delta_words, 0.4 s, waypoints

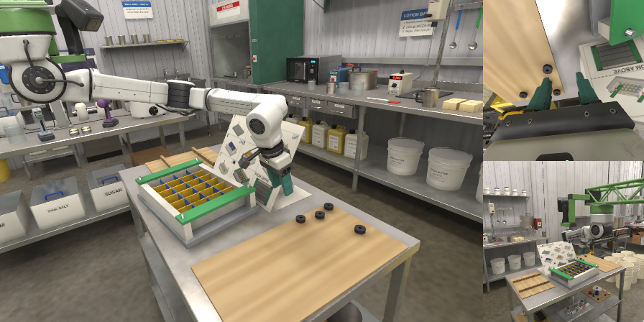R 93 406 732, 22 97 13, -50 0 87, 48. Base. Camera 526, -3 39 92, 100 7 0

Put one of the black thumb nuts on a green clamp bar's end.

R right 90 down 25 near 15 tipaway 1 cw 2 tipright 3 B500500500
